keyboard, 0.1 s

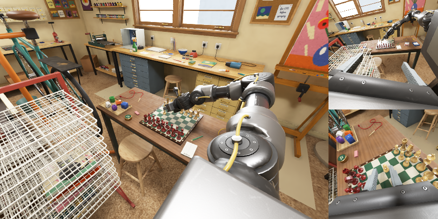R 20 515 721, -46 64 62, 80 0 60, 32. L -317 187 19, 43 33 84, 75 39 -54, 110. Camera 604, 0 59 81, 100 0 0

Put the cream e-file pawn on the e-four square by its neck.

-
